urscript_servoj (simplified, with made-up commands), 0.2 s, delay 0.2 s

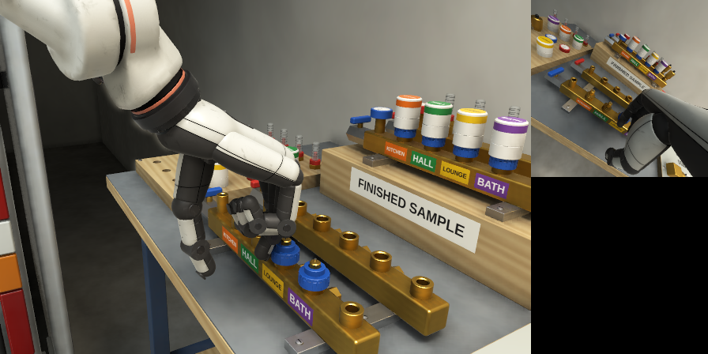R joints 50 -6 123 26 44 -75, 444 -297 936, 0 0 -100, 98 -20 0, 32, tips 21 28 176, 22 101 177, 9 62 105, -14 57 94, -30 55 85. Torso joints 403. Base. Camera 153 -672 1202, 62 70 -34, 75 -66 2
servoj([0.8647, -0.1074, 2.1533, 0.4497, 0.7758, -1.3005])
rq_move(195)
set_thumb([0.021, 0.028, 0.176])
set_index([0.022, 0.101, 0.177])
set_middle([0.009, 0.062, 0.105])
set_ring([-0.014, 0.057, 0.094])
set_little([-0.030, 0.055, 0.085])
set_torso([0.403])
set_base([0.000, 0.000, 0.0000])

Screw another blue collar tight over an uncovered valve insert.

servoj([0.7889, -0.0202, 2.0628, 0.4139, 0.7405, -1.1945])
rq_move(204)
set_thumb([0.021, 0.034, 0.176])
set_index([0.022, 0.100, 0.178])
set_ring([-0.014, 0.057, 0.093])
set_little([-0.030, 0.055, 0.084])
